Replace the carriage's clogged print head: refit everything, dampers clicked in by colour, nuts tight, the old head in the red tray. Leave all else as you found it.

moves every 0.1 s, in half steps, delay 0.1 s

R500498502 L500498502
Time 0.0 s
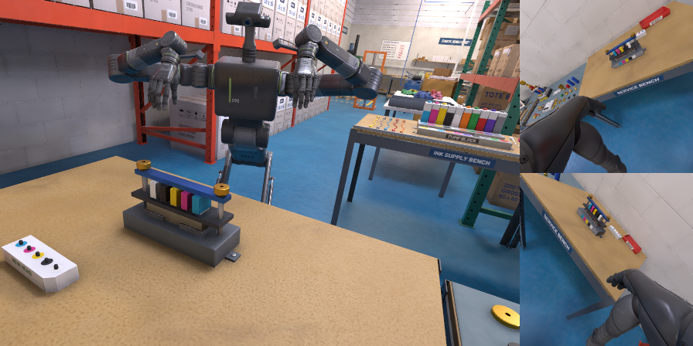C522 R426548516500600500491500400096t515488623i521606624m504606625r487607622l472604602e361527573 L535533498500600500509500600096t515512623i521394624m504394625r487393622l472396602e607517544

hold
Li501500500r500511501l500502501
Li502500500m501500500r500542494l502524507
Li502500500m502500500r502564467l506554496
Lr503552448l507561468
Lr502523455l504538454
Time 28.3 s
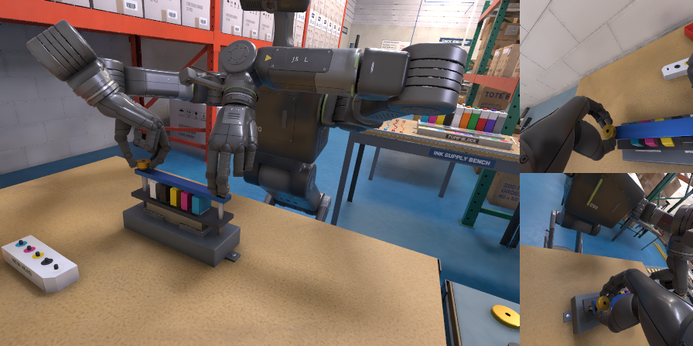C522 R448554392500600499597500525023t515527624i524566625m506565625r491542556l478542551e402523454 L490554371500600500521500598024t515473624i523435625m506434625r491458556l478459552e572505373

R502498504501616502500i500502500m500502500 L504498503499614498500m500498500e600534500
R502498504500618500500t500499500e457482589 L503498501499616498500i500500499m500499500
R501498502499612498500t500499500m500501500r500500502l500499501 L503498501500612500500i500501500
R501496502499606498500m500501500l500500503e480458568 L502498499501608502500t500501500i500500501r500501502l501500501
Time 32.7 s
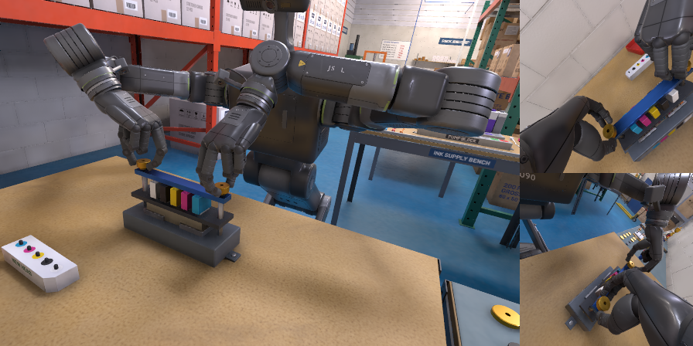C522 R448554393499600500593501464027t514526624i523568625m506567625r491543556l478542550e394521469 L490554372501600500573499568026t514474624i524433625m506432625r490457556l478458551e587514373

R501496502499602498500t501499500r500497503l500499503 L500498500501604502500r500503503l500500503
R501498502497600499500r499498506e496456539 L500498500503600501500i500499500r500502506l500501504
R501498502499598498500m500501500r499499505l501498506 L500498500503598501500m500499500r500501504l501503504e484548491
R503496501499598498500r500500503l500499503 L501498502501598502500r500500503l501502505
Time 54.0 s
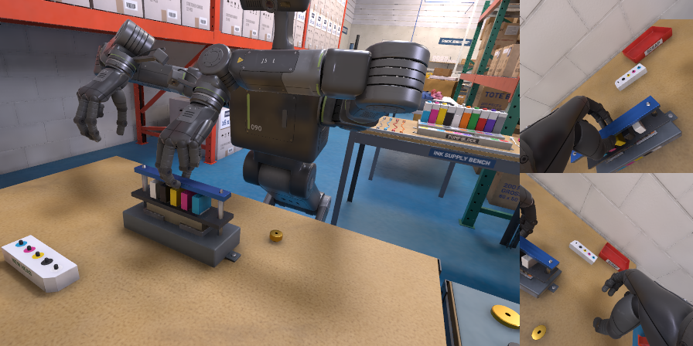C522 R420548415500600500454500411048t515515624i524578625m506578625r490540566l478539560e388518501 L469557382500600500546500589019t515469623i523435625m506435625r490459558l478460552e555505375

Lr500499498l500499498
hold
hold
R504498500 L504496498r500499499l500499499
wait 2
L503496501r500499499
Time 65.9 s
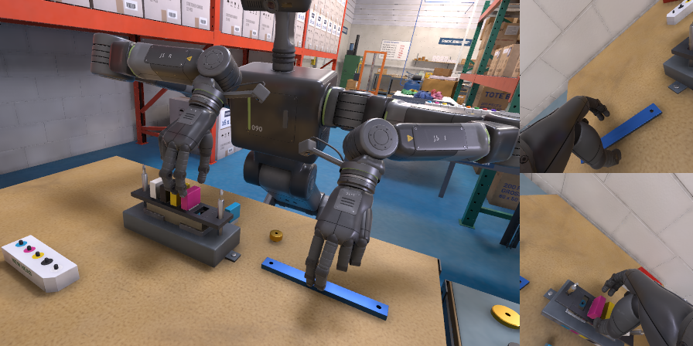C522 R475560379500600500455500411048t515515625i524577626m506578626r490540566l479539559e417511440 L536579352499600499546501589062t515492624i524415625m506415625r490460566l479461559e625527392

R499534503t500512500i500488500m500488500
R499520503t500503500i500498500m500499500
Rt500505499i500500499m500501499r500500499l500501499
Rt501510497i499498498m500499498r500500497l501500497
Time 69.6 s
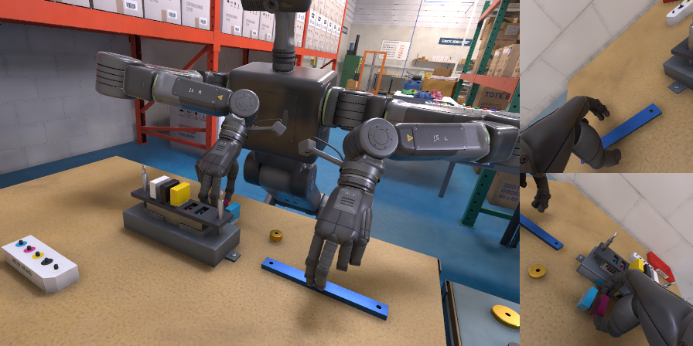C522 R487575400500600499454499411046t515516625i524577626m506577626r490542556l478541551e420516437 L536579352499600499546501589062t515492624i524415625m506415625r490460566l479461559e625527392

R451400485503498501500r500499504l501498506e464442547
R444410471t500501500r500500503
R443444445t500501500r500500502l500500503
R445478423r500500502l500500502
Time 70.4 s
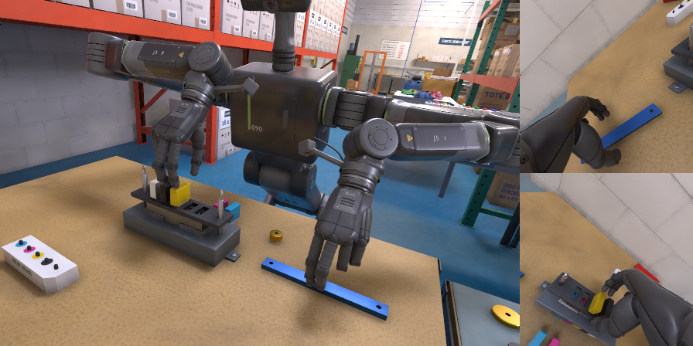C522 R470557382500600501454501411048t515516625i524579626m506578625r490540564l478539559e412511445 L536579352499600499546501589062t515492624i524415625m506415625r490460566l479461559e625527392

R499538503t500509500i500490500m500491500
R499532503t500512500i500487500m500488500e497510499
R499520503t500504499i499498499m500498499e501506497
Rt501507499i499499499m500500499r500500498l500500498e500502500 Le502494499
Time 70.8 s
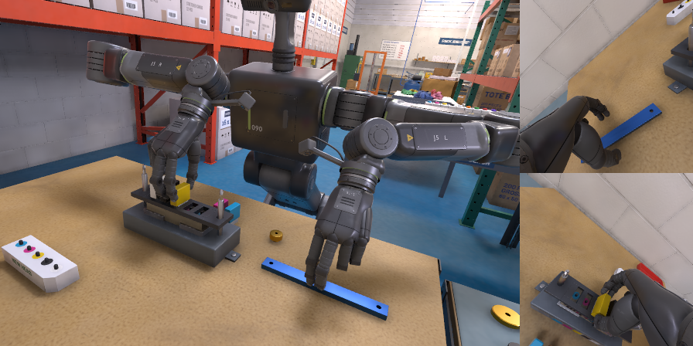C522 R469564381500600500454500411036t515520625i524571626m506571626r490540566l479539560e412513444 L536579352499600499546501589062t515492624i524415625m506415625r490460566l479461559e625527392

Rt501512497i499498498m500499498r500500497
Rt501511498m500497499l501500497
Rt501512498i500494499m500495499r500500497
Rt502519496i499490499m500491498r500500497l501500498
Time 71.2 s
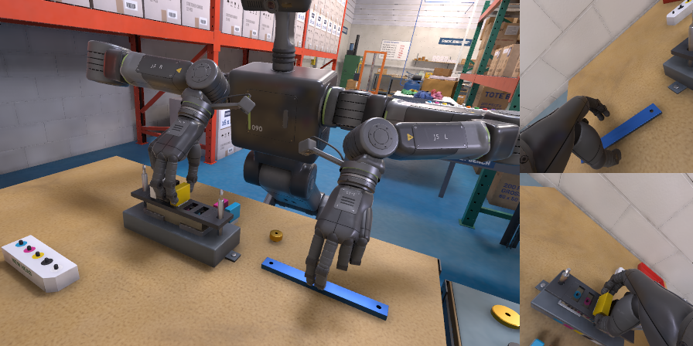C522 R470564382500600500455500411036t515521624i524572625m506572625r490540563l479539557e412514444 L536579352499600499546502589062t515492624i524415625m506415625r490460566l479461559e625526392

Rt503530491i498485497m500486496l500500498
R499496503t503531490r500500497l500500498
R499486503t503533489i498485496m499486495l500500498
R499478503r500501497l500501498
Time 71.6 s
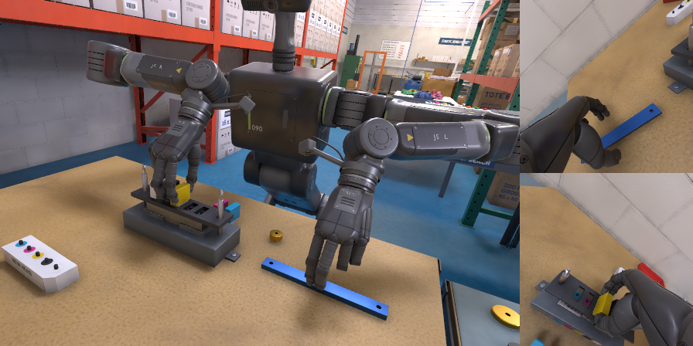C522 R470564382500600500455500411034t515522624i524571625m507571625r490540560l479539555e412514444 L536579352499600499546501589062t515492624i524415625m506415625r490460566l479461559e625526392

R498470501l500501498
R499466503
hold
R499496503t503531490r499501499l500501499
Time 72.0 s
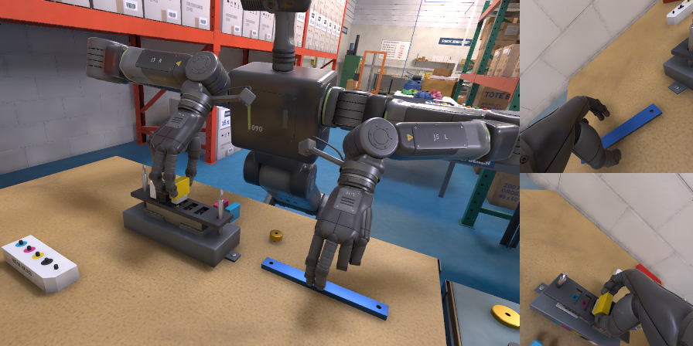C522 R470560382500600500454500411034t515522624i523571625m505571625r490541557l479540552e412512445 L536579352499600499546502589062t515492624i524415625m506415625r490460566l479461559e625526392

hold
hold
R510498522t503529491i499486496m500487496r500502499l500501499
R521498543t502524493i499488497m500489497
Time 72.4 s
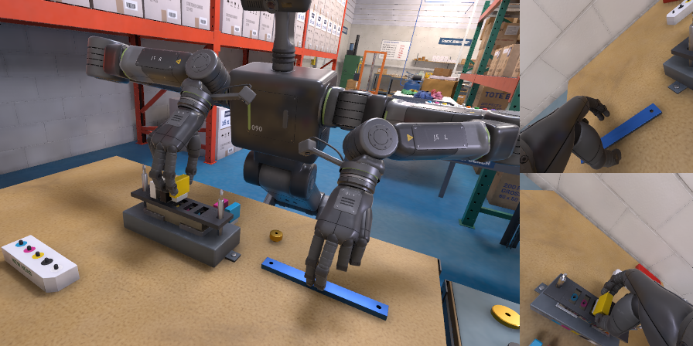C522 R470560382500600500454500411034t515522624i524571625m505571625r490542556l478542551e412512444 L536579352499600499546501589062t515492624i524415625m506415625r490460566l479461559e625526392

R534496571t502521495i499490498m501491498
R542500586t501518496i499491498m501492498e510484497
R543520588t501516496i499492498
R535546577499498498500t501515497m500493498
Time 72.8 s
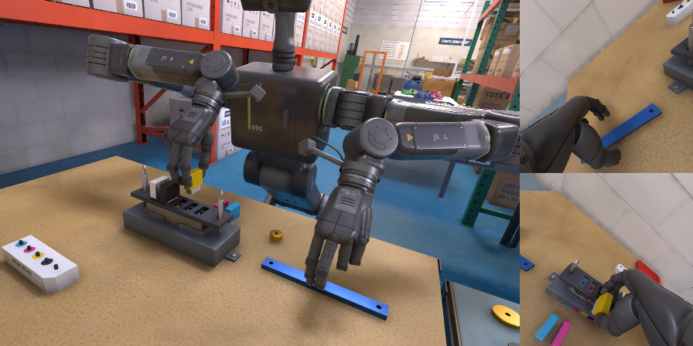C522 R477561397500600499454499411035t515522624i524571625m507572625r490543556l478542551e413510444 L536579352499600499546502589062t515492624i524415625m506415625r490460566l479461559e625526392

R519572551i499493499
R506584528500498496500t501514497
R499576512m499494498
R499558507t501513497e497534495
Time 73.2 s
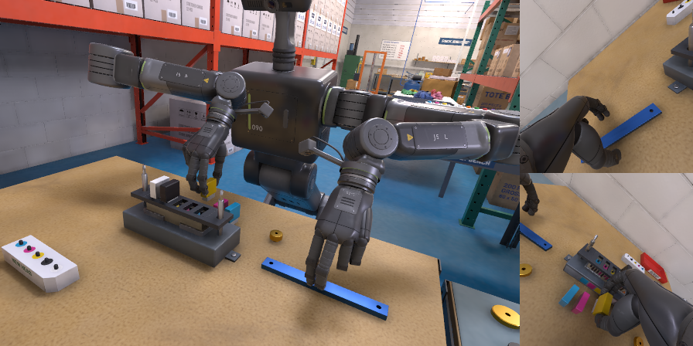C522 R480574404502600499455500410035t515522624i524572626m507572625r490543556l478542551e413519442 L536579352499600499546501589062t515492624i524415625m506415625r490460566l479461559e625526392

R499536503e500518496
R501522502t501510498i499495499m500495499
Rt500503500i500498500m500499500
R499500503t500499500i500501500m500501500
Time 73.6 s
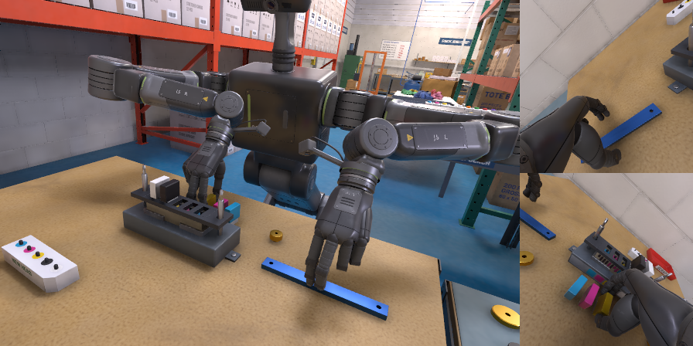C522 R480581404502600499456500410036t515521624i524572626m506572625r490543556l478542551e413522441 L536579352499600499546501589062t515492624i524415625m506415625r490460566l479461559e625526392

Rt500499500i500502500m500502500
R497494504t500499500i500502500m500502500
R497474504t500498500i500503500m500503500
R496448500t500495500i500506500m500505500r500499501l500499501
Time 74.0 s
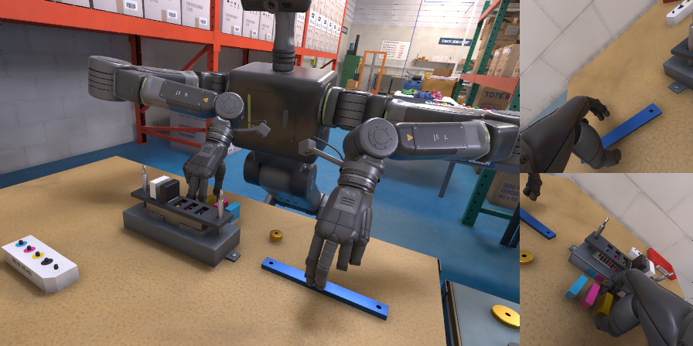C522 R480580404502600499456500410040t515519624i524574626m506575625r490543556l478542551e413521442 L536579352499600499546501589062t515492624i524415625m506415625r490460566l479461559e625526392

R485420497t500496500i500505500r500499502l500500503
R472404490501500502500i500503500r500498506l500499504e481442533
R459398479502502504500r500499504l501498506e481440537
R452410467r500499507e483452536
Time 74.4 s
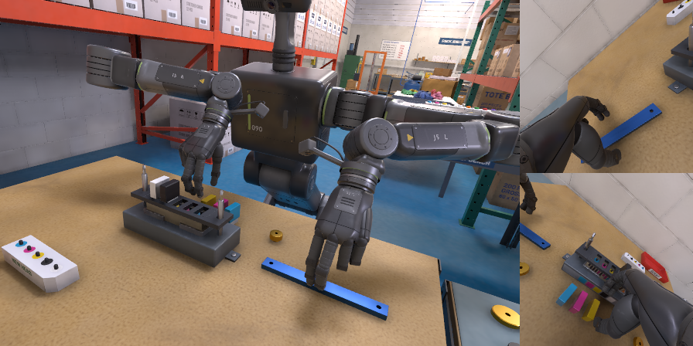C522 R475563402501600500455500411048t515515624i524579626m506579625r490541561l478541555e410511447 L536579352499600499546501589062t515492624i524415625m506415625r490460566l479461559e625526392

R448444442501502502500i500499500l500499502
R447478422r500499503l500500502
R455500424r500500502
R467508443
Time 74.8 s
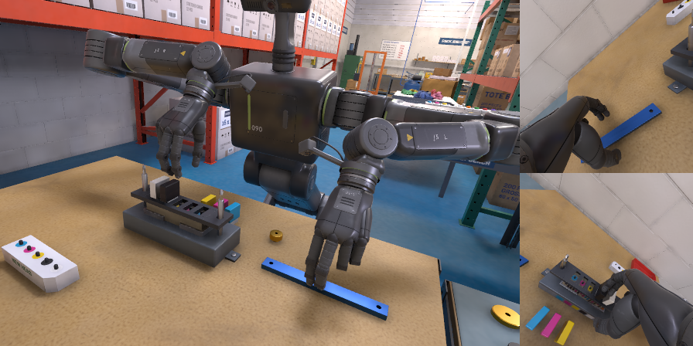C522 R466556389500600501454501411048t515515624i524578626m506579625r490540565l478540559e407510450 L536579352499600499546501589062t515492624i524415625m506415625r490460566l479461559e625526392

R485520472r500500501
R493532492t500503500i500496500m500497500l501499501
R499538503t500509500i500491500m500492500
R499534503t500512500i500488500m500488500e499512498
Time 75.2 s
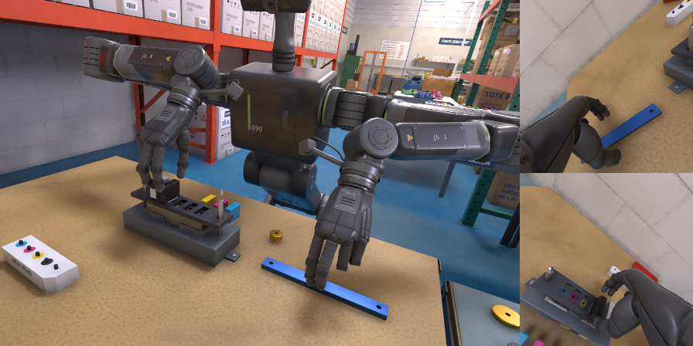C522 R464562385500600500454500411042t515518625i524574626m506576625r490540566l479539560e407514449 L536579352499600499546501589062t515492624i524415625m506415625r490460566l479461559e625526392

R499520503t500510500i499493500m500490500
Rt500501499i499497499m500500499
Rt501506499i499496499m500499499r500500499l500500499
Rt501511497i499494498m500497498r500500497l500500497
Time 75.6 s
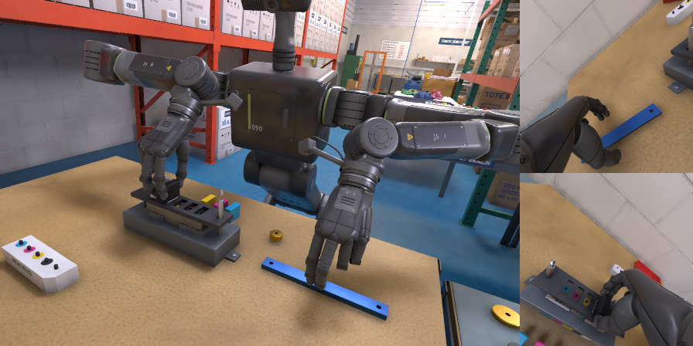C522 R464564384500600500454500411037t515519625i524571626m506571625r490540566l479539560e407514449 L536579352499600499546501589062t515492624i524415625m506415625r490460566l479461559e625526392

Rt501514498i499493499m500495499l501500497
Rt502521495i499489497m500492497r500500497
Rt503531491i498484496m500487496r500500497l501501497
R499498503t503532490i498483495m500486495r500500497
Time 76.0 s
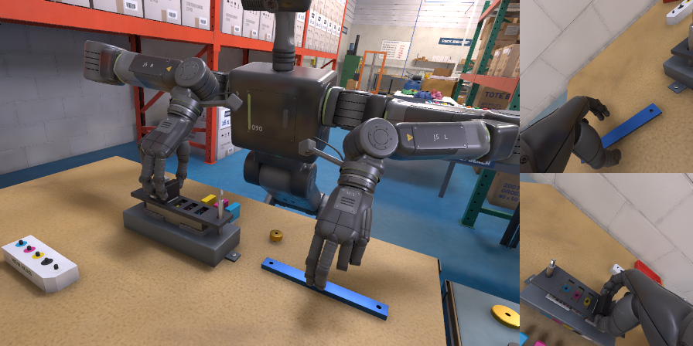C522 R464564384500600500454500411035t515521624i524570626m506571625r490540563l479539557e407514449 L536579352499600499546501589062t515492624i524415625m506415625r490460566l479461559e625526392

R499488503r500500497
R499478503i498483495r500500497l500500498
R499470503l500500498
R500472504r500501497l500500498
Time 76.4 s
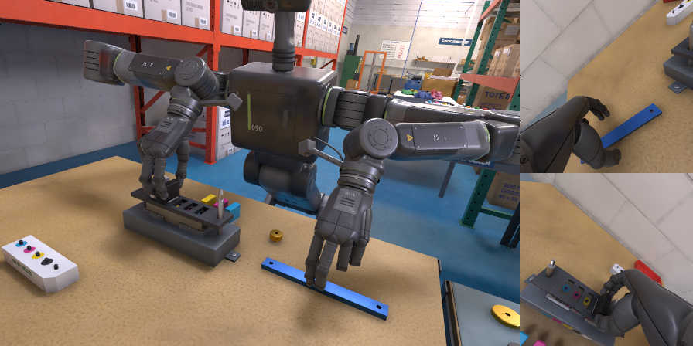C522 R464561384500600500454500411034t514521624i525570625m506571625r490540559l479540553e407513449 L536579352499600499546501589062t515492624i524415625m506415625r490460566l479461559e625526392

R500486504
hold
Rt504532489i497483495r499501499l500501499
hold
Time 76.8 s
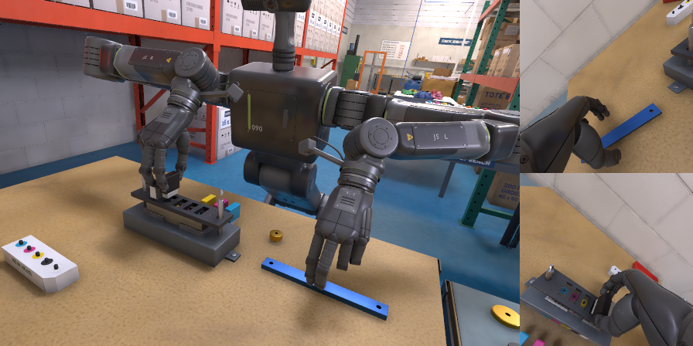C522 R464560385500600500454500411034t514522624i525570625m506571625r490541557l479540552e407512449 L536579352499600499546501589062t515492624i524415625m506415625r490460566l479461559e625526392

R501498506t504529491i497484496m500487496r499501499
R510498522t504524494i497486497m500489497r500501499l500501499
R520498541t503521495i498488497m500491497
R534498568t502518496i498489498m499492498r500501499
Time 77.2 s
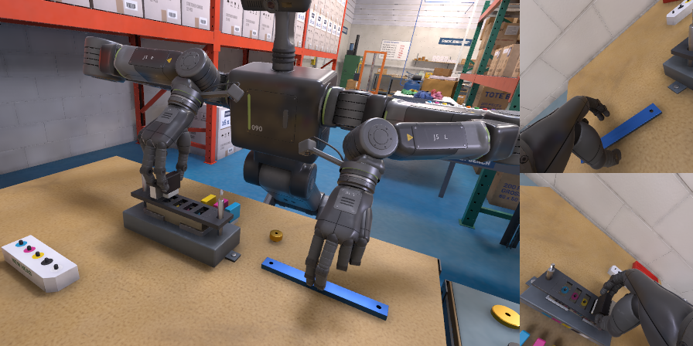C522 R465560387500600500454500411034t515521624i524571626m507571625r490542556l478541551e407512450 L536579352499600499546501589062t515492624i524415625m506415625r490460566l479461559e625526392

R542502586t502517496m499493498e504490498
R539520588t502516497i498490498e503498496
R527546579499502498500t502515497m500494498r500501500e502514495
R510570556500504496500t501514497i499491497e494536497
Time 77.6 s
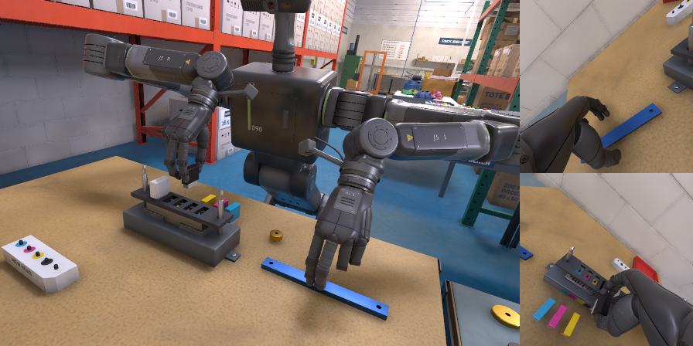C522 R472562402500600499454499411035t515521624i524571626m506571625r490543556l478542551e408512449 L536579352499600499546501589062t515492624i524415625m506415625r490460566l479461559e625526392

R496584534500504496500i499491498m500495499e490550499
R491576514t501514497
R497558506t501513498
R499536503
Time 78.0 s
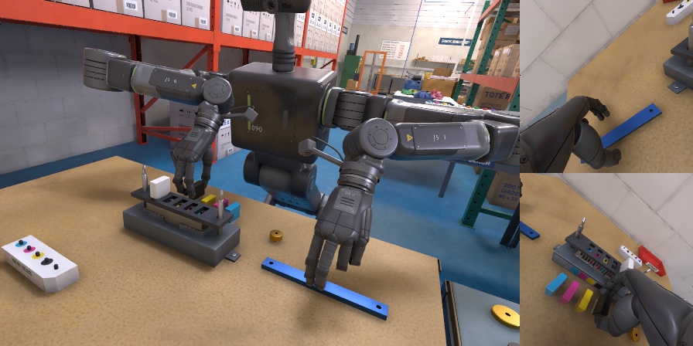C522 R472579408502600499452500412035t515521624i524571626m506571625r490543556l478542551e406521449 L536579352499600499546501589062t515492624i524415625m506415625r490460566l479461559e625526392

R501520502t501510499i499494499m500496499
R499508503t500504500i500498500m500499500
R499502503500502500500t500500499i500501500m500501500
R497500504t500499500i500502500m500502500
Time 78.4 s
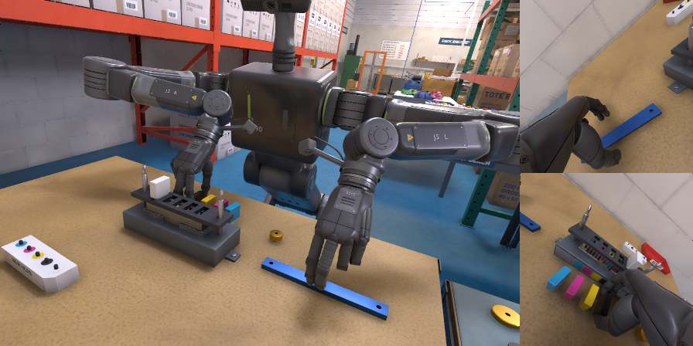C522 R472581408502600499452500412036t515519625i524571626m506571625r490543556l478542551e406523448 L536579352499600499546502589062t515492624i524415625m506415625r490460566l479461559e625526392

R498494501t500499500i500502500m500502500
R498474501t500498500i500503500m500503500
R498448501t500495500i500507500m500506500r500499501l500499501
R489422497501498502500t500496500r500499502e494446519
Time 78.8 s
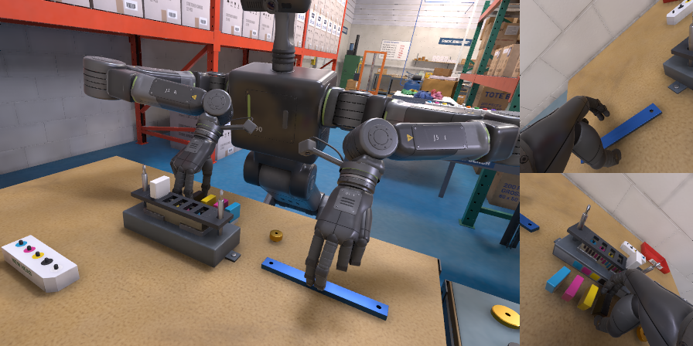C522 R472579408502600499452500412041t515518625i524574626m506574626r490543556l478542551e406520449 L536579352499600499546501589062t515492624i524415625m506415625r490460566l479461559e625526392

R478404489501496502500t500498500i499503500r500498506l500499504
R468398474501496502500r500499504l501499504
R461410462501496502500t500501500m501500500r500497504l501499506
R453444439r500499505
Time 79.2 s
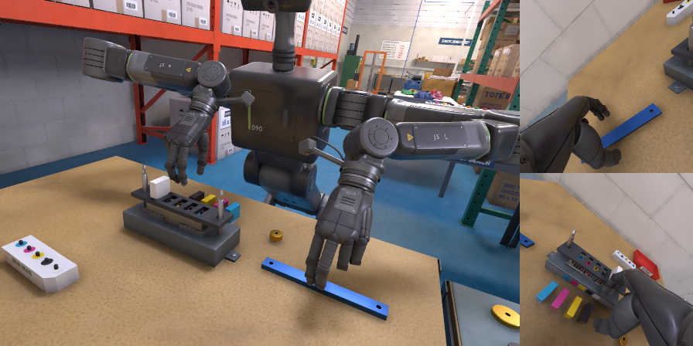C522 R468561404501600500454500411049t515515624i524578626m506578625r490541561l478540555e404510455 L536579352499600499546501589062t515492624i524415625m506415625r490460566l479461559e625526392

R451480422499498503500i500500499l500499504
R457502425l500500502e500510496
R468508445l500500501
R483518473r500500501
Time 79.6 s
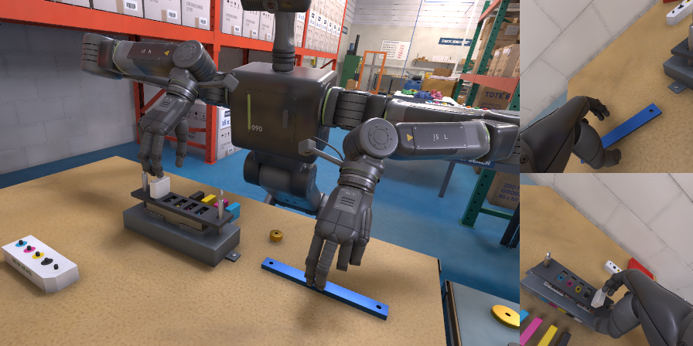C522 R459557390500600500455500411048t515515625i524578625m507578625r490540565l478539559e403511455 L536579352499600499546501589062t515492624i524415625m506415625r490460566l479461559e625526392

R493532492t500503500i500497500m500497500
R499538503t500509500i500492500m500491500
R499534503t500512500i500488500m500488500
R499520503t500501500i500498501m500499500
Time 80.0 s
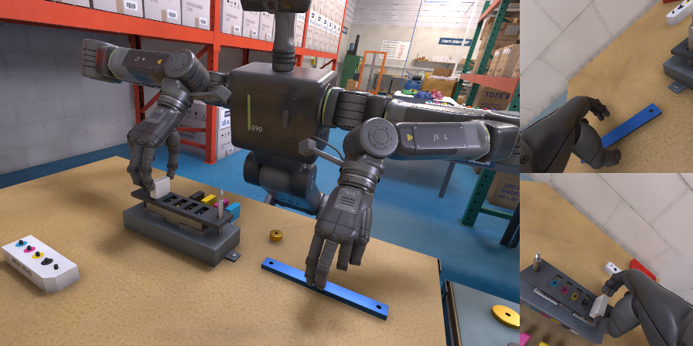C522 R458563388500600500455500411038t515520625i524573625m507573626r490540566l478539559e403515454 L536579352499600499546501589062t515492624i524415625m506415625r490460566l479461559e625526392

Rt501504499i500502500m500501499r500500499
Rt501510497i499501499m499499498r500500497l501500497
Rt501511498i499497499m499496499
Rm500496499r500500497
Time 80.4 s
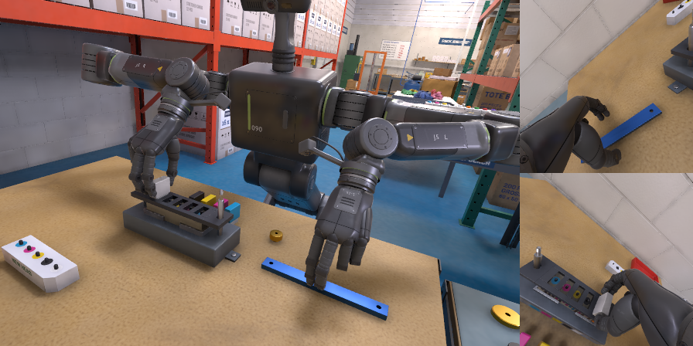C522 R458565388500600500455500411037t515521624i523573625m506572625r490540564l479539558e403516454 L536579352499600499546501589062t515492624i524415625m506415625r490460566l479461559e625526392

Rt502519496i500491499m500490498r500500497l500500498
Rt503529491i499486497m500486495r500500497l500500498
R498492501t503531490m499485495r500500497l500500498
R501484502t503532490i499485496m499485495r500500497l501501498
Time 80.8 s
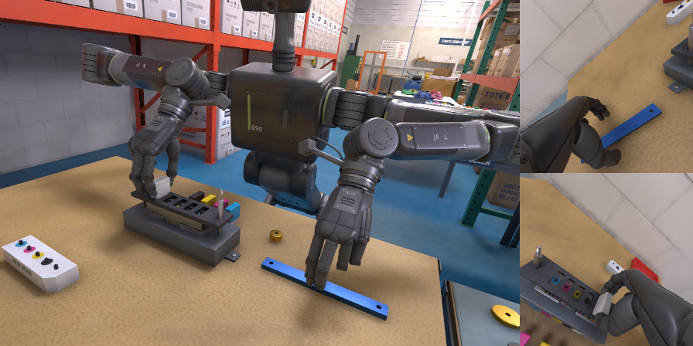C522 R458565388500600500455500411034t515522624i523571625m506571625r490540560l479539555e403516454 L536579352499600499546501589062t515492624i524415625m506415625r490460566l479461559e625526392

R501476502l501501498
R500466500r500501498l500501498
R499476503i498485496
Rt502524493i498489497m500489496r500501498l500501498
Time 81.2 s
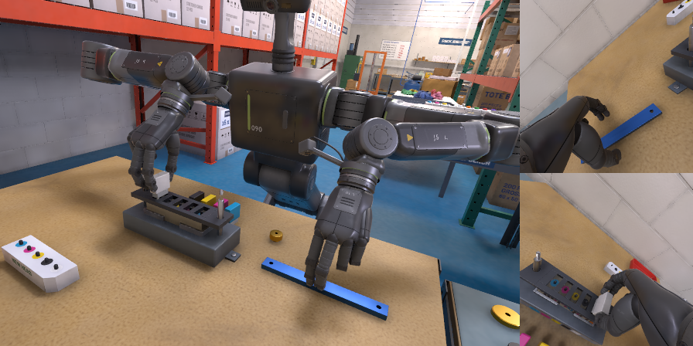C522 R458560387500600499455499411033t515522624i525571625m506571625r491540558l479541552e403514454 L536579352499600499546501589062t515492624i524415625m506415625r490460566l479461559e625526392

Rt503520495i497487497m501495499
R499498503i497484496m501499500r499501499l500501499
Rt504518495r499502499
R501498506 Lt500498500i500501500m500501500
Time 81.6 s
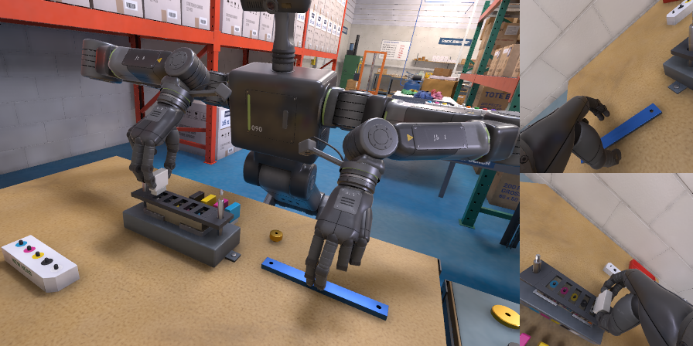C522 R458560387500600500455500411029t514526624i525574625m505565624r490541556l479542551e403513454 L536579352499600499546501589062t515492624i524415625m506415625r490460566l479461559e625526392

R511498524t504520494i496483496m501497499e498490505
R521498548
R536496576
R543502593502502499500
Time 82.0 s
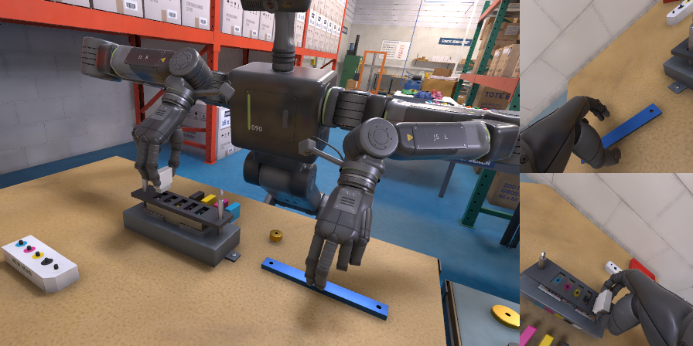C522 R461560393500600499455499411029t514526624i525574625m506565624r490543556l478542551e403512456 L536579352499600499546501589060t515491624i524416625m506416625r490460566l479461559e625526392

R533522596498510496500
R515546587496516493500t504523493i497480495m500496499e494516506
R498568564495518491500t504526491i496479494m500495498
R490576537497514495500t505530489i496477493m500493497
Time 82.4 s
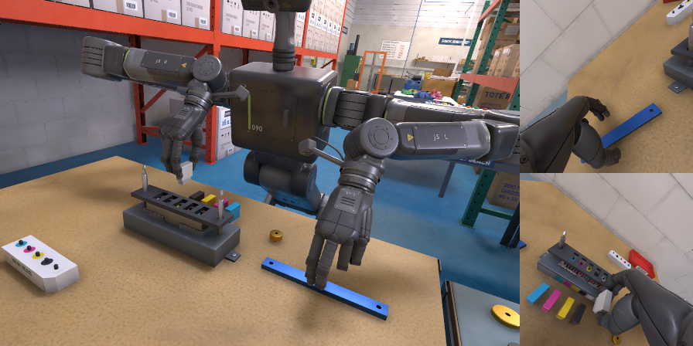C522 R466568412503600497447499415028t514526624i525574625m505564624r490543556l478542551e401515456 L536579352499600499546501589059t515491624i524416625m506416625r490460566l479461559e625526392

R492574515498508496500t505526491i496478494m501495498
R498564505t504520495i497482496m501499500
R501542502500500500500t504520494
R501524502t503515496i497486497 L497496504
